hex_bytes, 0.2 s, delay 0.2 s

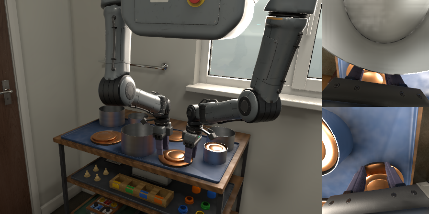R 146 544 1036, -7 100 2, -46 -1 -89, 50. L 26 543 1100, 6 100 -4, 46 1 89, 50. Base. Camera 576, 1 29 96, 100 -3 0

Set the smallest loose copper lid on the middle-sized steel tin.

7C38017B88008008007907B88027BC800800800790800800800
